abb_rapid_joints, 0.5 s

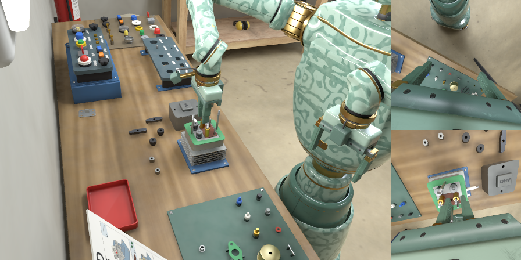R joints 120 46 -117 113 -106 90 52, 448 -217 136, -1 -1 -100, -28 -96 1, 22. L joints 131 39 -110 132 137 -89 112, 340 137 198, 0 -1 -100, 0 100 -1, 110. Torso joints 319. Base. Camera 957 372 740, -48 -59 -65, -80 59 6
T_ROB_R: MoveAbsJ [120.1,45.8,-116.7,112.7,-105.8,90.1,51.5], vmax, fine, tool0;
T_ROB_R: g_MoveTo 22.5;
T_ROB_L: MoveAbsJ [131.0,39.1,-110.2,132.2,136.5,-88.7,111.9], vmax, fine, tool0;
T_ROB_L: g_MoveTo 110.0;
Set_torso [318.5];
Set_base [0.0,0.0,0.0];

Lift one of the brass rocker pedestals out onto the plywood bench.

T_ROB_R: MoveAbsJ [117.8,45.8,-117.1,112.8,-107.2,88.0,52.9], vmax, fine, tool0;
